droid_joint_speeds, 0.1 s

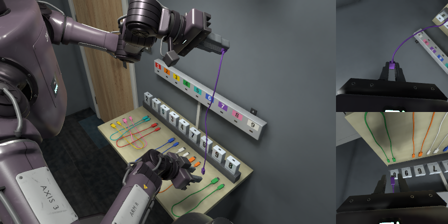R joints 46 57 -94 115 7 -49 -101, 491 -140 134, 72 16 -68, -20 98 1, 32. L joints 65 4 -59 109 8 -104 107, 552 -76 549, 91 -1 -42, -33 57 -75, 15. Torso joints 946. Base. Camera 283 -579 796, 20 75 -63, 97 -25 0

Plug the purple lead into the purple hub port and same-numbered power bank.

[0.06, -0.12, 0.14, -0.16, -0.28, 0.04, 0.16, 0.71, 0.01, 0.00, -0.01, 0.01, 0.00, -0.01, 0.01, 1.00, 0.000, 0.000, 0.000, 0.00]
